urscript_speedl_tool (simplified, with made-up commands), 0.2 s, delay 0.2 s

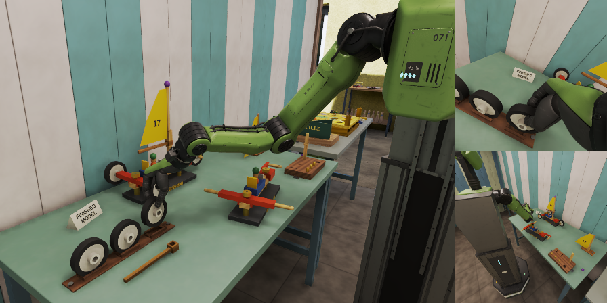R -191 393 750, -9 99 -13, -84 0 54, 7, tips 15 36 124, 23 58 125, 7 58 125, -10 42 56. Base. Camera 493, 1 31 95, 100 -3 0

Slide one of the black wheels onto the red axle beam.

speedl(in_tool([0.031, -0.048, -0.050, -0.02, -0.11, -0.31]), a=5)
rq_move(255)
set_thumb([0.000, 0.000, 0.000])
set_index([0.000, 0.000, 0.000])
set_middle([0.000, 0.000, 0.000])
set_ring([0.000, 0.000, 0.000])
set_base([0.000, 0.000, 0.00])
